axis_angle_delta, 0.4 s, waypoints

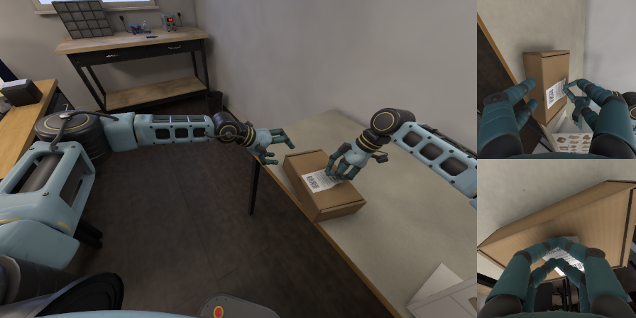R 573 -202 97, -2 26 -97, -100 -10 0, 0, tips 18 -4 131, 19 7 131, -19 6 131, -19 -6 131. L 567 -9 162, 39 -73 -56, 25 -50 83, 59, tips 18 38 131, 19 -38 131, -19 -38 131, -19 38 131. Base. Camera 129 23 554, 67 17 -72, 25 -97 0

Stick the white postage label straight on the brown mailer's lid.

right position: 0.1 -0.4 -0.8; rotation: 0.18 0.17 0.97 0.5; thumb: 0.1 0.6 -0.2; index: 0.0 -0.9 -0.3; middle: 0.0 -0.8 -0.3; ring: 0.0 0.8 -0.4
left position: 0.2 0.0 0.0; rotation: 0.55 0.83 -0.06 0.5; gripper: 6.0; thumb: 0.0 0.0 0.0; index: 0.0 -0.1 0.0; middle: 0.0 0.0 0.0; ring: 0.0 0.1 -0.1
base: 0.0 0.0 0.0
